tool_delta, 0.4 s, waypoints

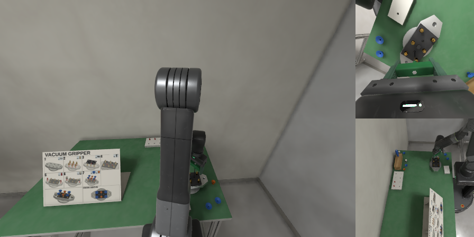R 103 601 473, 0 100 0, -71 0 71, 75. Base. Camera 1601, 0 49 87, 100 0 0

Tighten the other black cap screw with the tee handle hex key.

R501500505499500468490 B500500500
